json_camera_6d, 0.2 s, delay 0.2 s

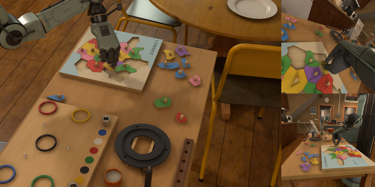R -115 -121 1520, -3 75 66, 39 62 -68, 0, tips 20 42 149, 22 68 150, 8 55 76, -14 52 67. Base. Camera 1019, 4 -73 -68
{"arm": {"position": [-0.115, -0.121, 1.520], "rotation": [0.922, -0.238, 0.306, 0.387, 0.620, -0.683], "gripper": 0.000, "thumb": [0.020, 0.042, 0.149], "index": [0.022, 0.068, 0.150], "middle": [0.008, 0.055, 0.076], "ring": [-0.014, 0.052, 0.067]}, "base": [0.000, 0.000, 0.000]}

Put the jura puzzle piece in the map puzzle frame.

{"arm": {"position": [-0.117, -0.114, 1.529], "rotation": [0.929, -0.222, 0.298, 0.369, 0.629, -0.684], "gripper": 0.000, "thumb": [0.022, 0.052, 0.146], "index": [0.024, 0.058, 0.147], "middle": [0.008, 0.055, 0.076], "ring": [-0.014, 0.052, 0.067]}, "base": [0.000, 0.000, 0.000]}
